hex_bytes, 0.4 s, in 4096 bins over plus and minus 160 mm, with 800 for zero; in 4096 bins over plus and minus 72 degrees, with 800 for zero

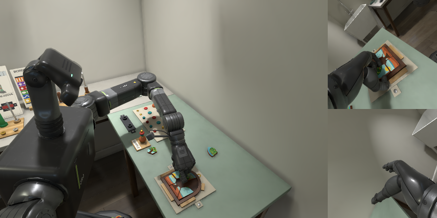R 114 419 121, 51 -9 85, 86 0 -52, 96, tips 15 -12 123, 21 106 124, 4 106 125, -13 107 122, -28 104 102. L 50 662 494, 0 100 0, -36 0 93, 19, tips 17 -23 107, 17 -69 108, 6 -44 63, -10 -43 55, -22 -42 51. Base. Camera 678, -1 56 83, 100 2 0

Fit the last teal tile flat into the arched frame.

800800800800800800000800800800800800800800800800800800800800800800801812825800800800F55800800800800800800800800800800800800800800800800800800
